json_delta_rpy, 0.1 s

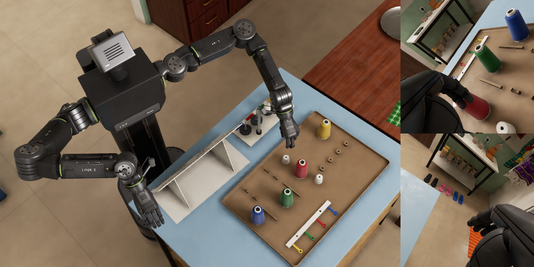R 535 -118 395, 0 0 -100, 100 0 0, 81, tips 13 -10 103, 18 89 104, 3 90 105, -11 90 102, -24 88 86. L 443 484 163, -1 -1 -100, -98 17 1, 42, tips 12 -12 105, 20 -66 106, 6 -67 105, -8 -34 55, -18 -33 50. Base. Camera 1179 -143 1763, -51 18 -84, 49 86 -11

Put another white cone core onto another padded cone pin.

{"left": {"position": {"x": 1.5, "y": 0.3, "z": -18.4}, "rotation": {"roll": -0.3, "pitch": 0.1, "yaw": -1.1}}}
